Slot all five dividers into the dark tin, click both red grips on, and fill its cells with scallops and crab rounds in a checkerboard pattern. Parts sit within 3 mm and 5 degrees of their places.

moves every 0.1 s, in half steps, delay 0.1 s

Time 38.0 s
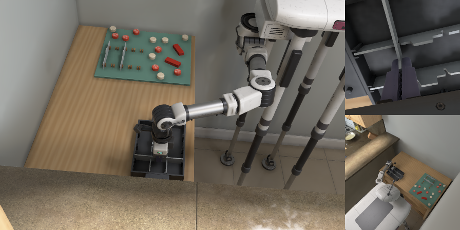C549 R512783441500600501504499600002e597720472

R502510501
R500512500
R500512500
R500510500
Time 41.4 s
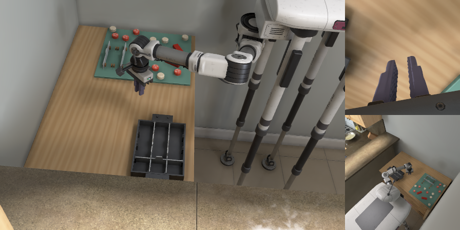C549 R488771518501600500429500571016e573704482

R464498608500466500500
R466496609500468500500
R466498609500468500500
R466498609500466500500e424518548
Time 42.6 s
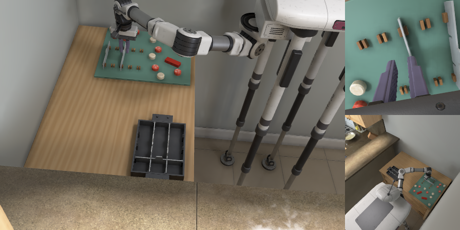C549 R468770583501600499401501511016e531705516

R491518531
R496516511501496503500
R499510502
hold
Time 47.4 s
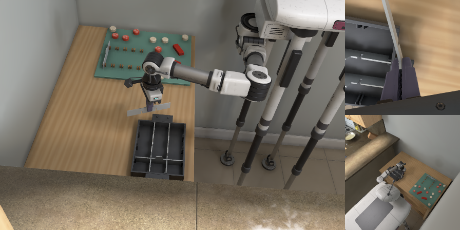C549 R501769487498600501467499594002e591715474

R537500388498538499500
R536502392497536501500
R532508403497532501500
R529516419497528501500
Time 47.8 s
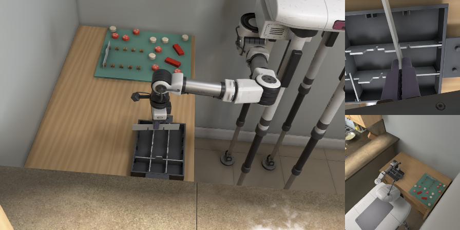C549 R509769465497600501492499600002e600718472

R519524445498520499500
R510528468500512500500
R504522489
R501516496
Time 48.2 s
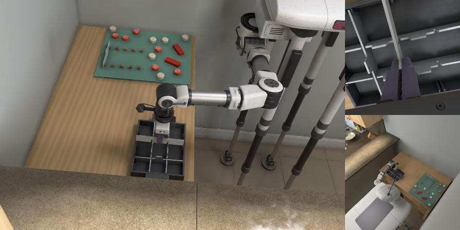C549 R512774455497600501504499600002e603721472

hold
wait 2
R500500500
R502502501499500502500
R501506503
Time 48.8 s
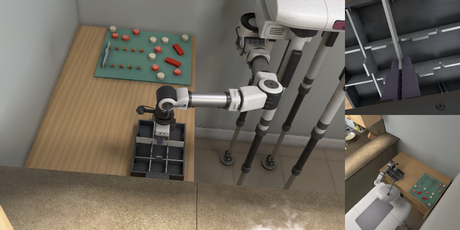C549 R512775455497600501504499600002e603722472

R501508503499500502500
R499508502
R500506500
R500506500
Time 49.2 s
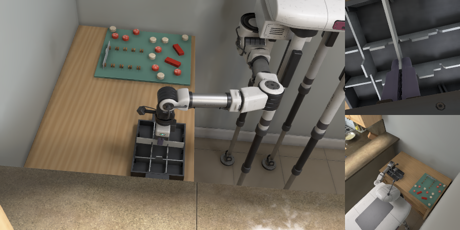C549 R512777455496600501504499600002e604723472

R502508501
R504510499
R503510499
R500510500
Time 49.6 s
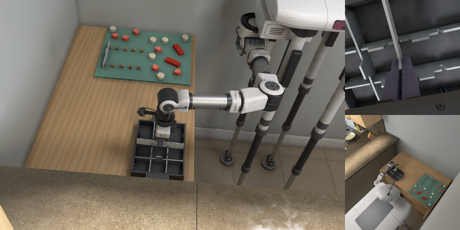C549 R513778455496600501504499600002e604724471

R499510502501500498500
R499512502499500496500
R498512499500500494500
R498512499500500494500
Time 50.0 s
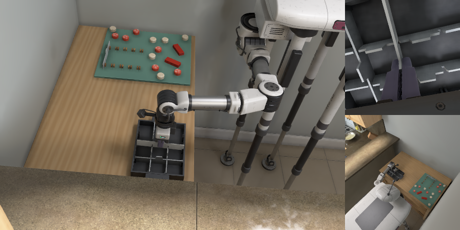C549 R513781455497600501504499600002e604725471

R500510500
R500512500
R500512500
R500512500
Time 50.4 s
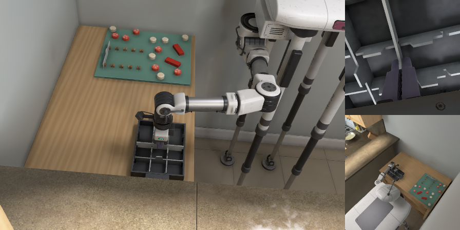C549 R512783455500600501504499600002e602726471

R500512500
R500510500
R500506500
hold
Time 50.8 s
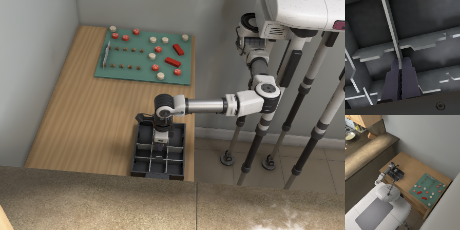C549 R512785455500600501504499600002e602726471

R500502500
hold
hold
R500502500500500500511
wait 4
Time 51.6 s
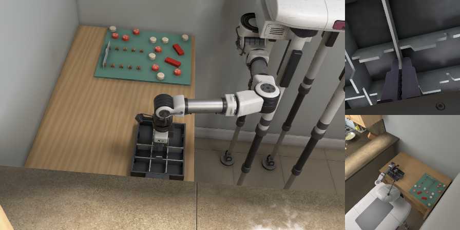C549 R513786455501600501504499600006e602726471

hold
R500494500
R500486500
R500470500
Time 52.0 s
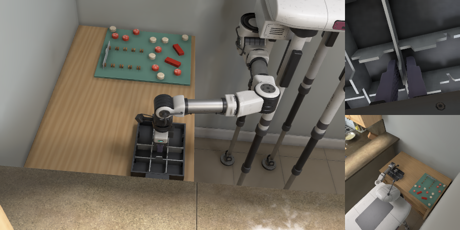C549 R513786455501600501504499600013e602726471

R499454502
R494446513500496500500
R484448531500490500500
R473462554500482500500
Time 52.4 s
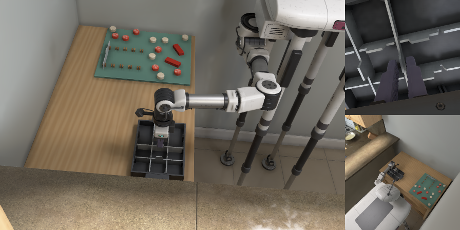C549 R512777456500600501503499600013e601722472

R461476578500474500500
R454490595500468500503
R449496604500466500500
R448498605502464501500
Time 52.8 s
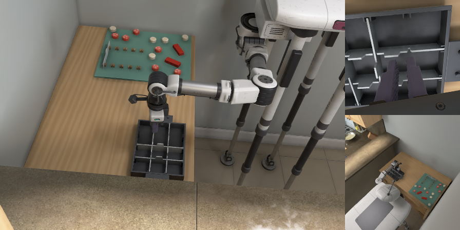C549 R505772470500600500487500599013e596718473

R448498605502464501500e440494511
R448500605502464501500e435496513
R446500607500464500500e431490519
R446498607500464500500e428486524
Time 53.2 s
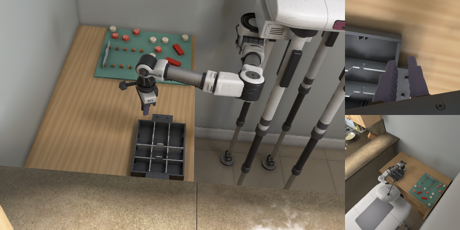C549 R495771491500600500463500593016e584716475

R448496607500464500500e422492528
R448498605500464500500e423490533
R447498605502464501500
R447498605502464501500
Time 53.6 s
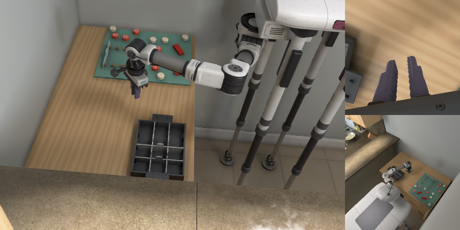C549 R483771516501600499438501579016e565713483

R447498605500464500500
R448498605500464500500
R447498605500464500500
R447498605500464500500
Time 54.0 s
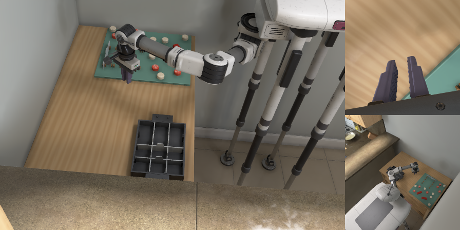C549 R473771534501600500423501564016e553711490

R446498607500464500500
R446496607499464502500
R447496605499464502500
R447496605499466502500
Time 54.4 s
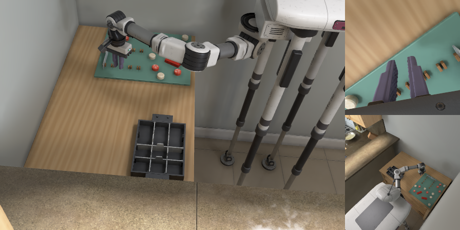C549 R463770556501600499409502542016e537710505

R447498605502466501500
R448500601502466501500
R451504596499468502500
R461510580499474502500
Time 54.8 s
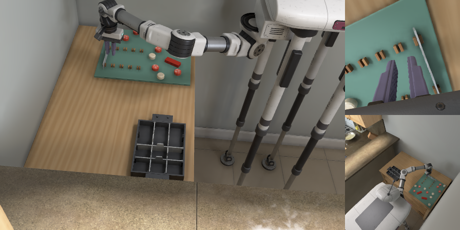C549 R452770577502600500402502519016e525711524

R471516558499482502500
R482520530499488502500
R492516512
R497510503
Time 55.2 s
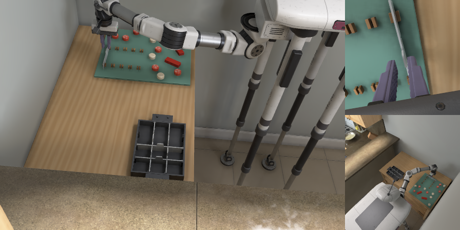C549 R446773590501600499400501505016e519714537

hold
hold
hold
R502514501
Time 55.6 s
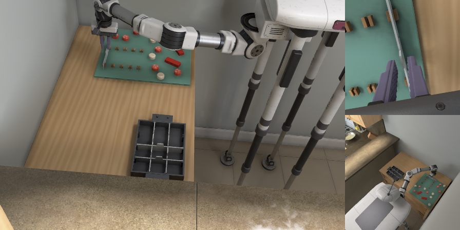C549 R446774590501600499400501504016e519714537

R503532503
R503544503
R502540501
R501530498
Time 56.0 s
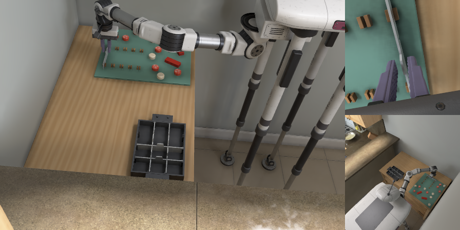C549 R446780590501600499400501504016e519716537

R500520500
R499512502
hold
hold
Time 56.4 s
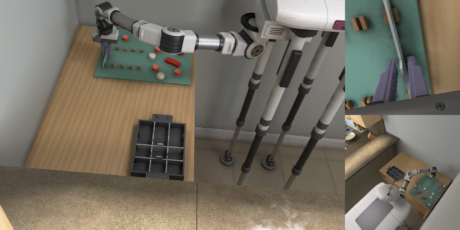C549 R446784590500600499400501504016e518719536

R500500500501500498484
hold
hold
hold
hold
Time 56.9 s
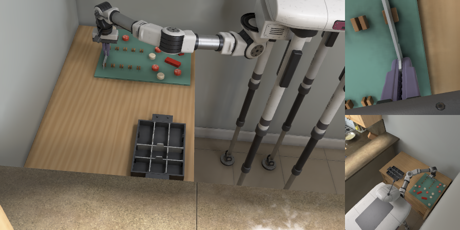C549 R446784590501600499400501504002e518719537

hold
R501492498
R501480498
R500462500
R503448499
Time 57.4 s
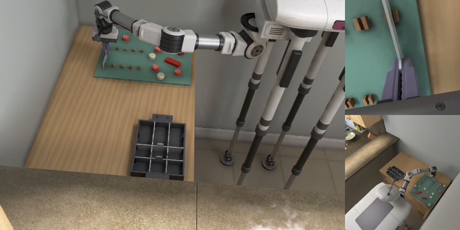C549 R446782590501600499400501504002e518718536

R507442490499504502500
R515448473499510502500
R528462450500518500500
R541478429503526499500
